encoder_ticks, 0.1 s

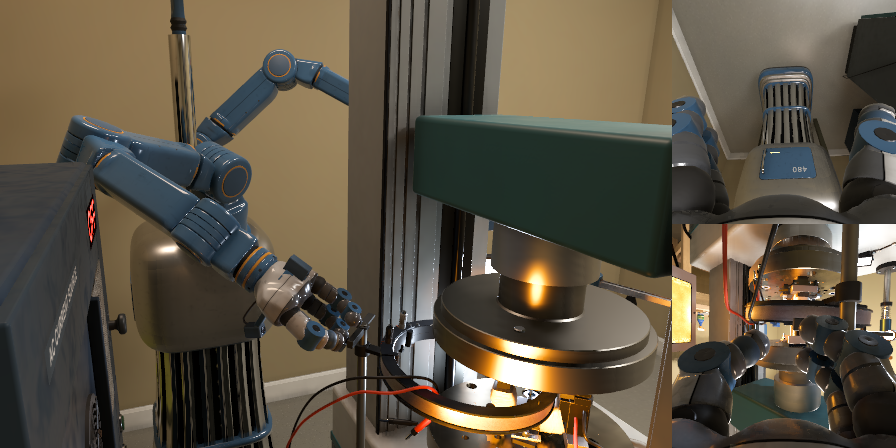R joints -31 -63 -91 93 -32 19 -138, 85 -777 -8, 66 -54 -53, 64 77 2, 21, tips 0 -23 115, 16 21 117, -15 21 117. L joints -26 46 -4 81 -18 63 123, 516 -7 20, 0 0 -100, 0 -100 0, 115, tips 0 72 116, 15 -71 117, -15 -71 117. Torso joints 310. Camera -138 -1361 292, 34 91 -25, 93 -35 0
1690,1336,1016,3106,1689,2263,482,21,0,-23,115,16,21,117,-15,21,117,1751,2566,2003,2972,1848,2760,3443,115,0,72,116,15,-71,117,-15,-71,117,310

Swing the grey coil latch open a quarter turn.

1742,1360,1036,3149,1695,2269,495,29,0,-29,115,14,27,117,-15,28,117,1752,2565,2003,2974,1848,2759,3443,115,0,72,116,15,-71,117,-15,-71,117,310
